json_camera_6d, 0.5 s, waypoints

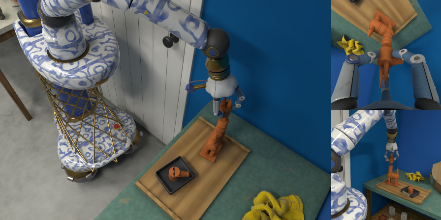R 190 -6 822, 27 63 73, 49 -74 46, 35, tips 0 -25 146, 23 13 146, -22 12 146. Camera 883, 4 -59 -80
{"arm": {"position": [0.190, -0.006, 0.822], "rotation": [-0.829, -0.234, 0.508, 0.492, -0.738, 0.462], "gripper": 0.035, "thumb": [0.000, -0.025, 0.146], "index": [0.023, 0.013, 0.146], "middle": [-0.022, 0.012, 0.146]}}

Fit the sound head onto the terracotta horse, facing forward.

{"arm": {"position": [0.198, -0.001, 0.824], "rotation": [-0.828, -0.226, 0.513, 0.490, -0.736, 0.467], "gripper": 0.020, "thumb": [0.000, -0.015, 0.143], "index": [0.008, 0.006, 0.140], "middle": [-0.009, 0.005, 0.141]}}
